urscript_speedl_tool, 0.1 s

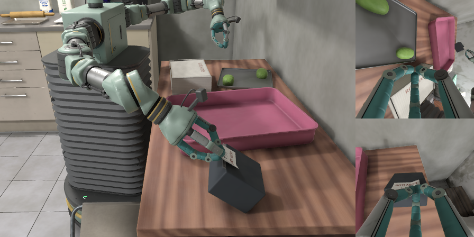R 85 400 597, 80 59 -14, -44 41 -80, 0, tips 0 -5 145, 6 2 144, -5 7 146. L 211 383 1477, 12 72 -69, 38 -67 -64, 5, tips 0 11 147, 9 -5 147, -8 -5 146. Base. Camera 1347, -1 46 89, 100 2 0

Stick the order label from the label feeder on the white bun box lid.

speedl(in_tool([0.000, 0.000, 0.000, 0.00, 0.00, 0.00]), a=5) # right
rq_move(195) # right
set_thumb([0.000, 0.000, 0.000]) # right
set_index([0.000, 0.000, 0.000]) # right
set_middle([0.000, 0.000, 0.000]) # right
speedl(in_tool([0.000, 0.000, 0.000, 0.00, 0.00, 0.00]), a=5) # left
rq_move(246) # left
set_thumb([0.000, 0.000, 0.000]) # left
set_index([0.000, 0.000, 0.000]) # left
set_middle([0.000, 0.000, 0.000]) # left
set_base([0.000, 0.000, 0.00])
